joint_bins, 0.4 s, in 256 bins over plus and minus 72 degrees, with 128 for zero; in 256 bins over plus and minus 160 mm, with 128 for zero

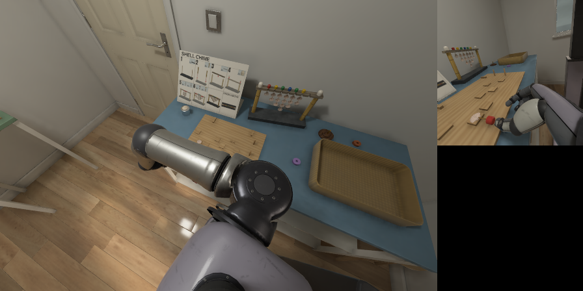R joints 90 -6 3 66 133 86 53, 417 -273 851, 10 -86 -50, -99 -13 3, 17, tips 13 19 105, 13 59 106, 6 37 63, -9 34 55. Torso joints 833. Base. Head -55 58. Camera 91 -57 1491, 30 -43 -85, -82 -57 0

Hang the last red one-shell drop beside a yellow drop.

128 128 128 127 128 128 128 53 128 128 128 128 128 128 128 128 128 128 128 128 128 128 128 128 128 128
